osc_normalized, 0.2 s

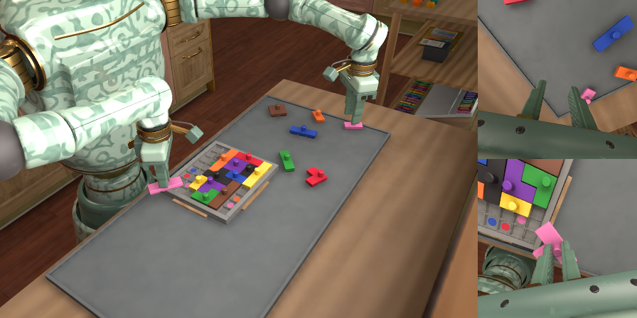R 380 -118 890, -1 0 -100, 59 -81 0, 12. L 634 311 915, -1 0 -100, -71 70 1, 34. Base. Camera 929 -578 1491, -47 63 -62, 82 57 -3

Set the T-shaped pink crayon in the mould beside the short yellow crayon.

[-0.008, 0.077, 0.004, 0.004, -0.010, -0.416, 0.82, 0.000, 0.000, 0.000, 0.000, 0.000, 0.000, 0.37, 0.000, 0.000, 0.000]
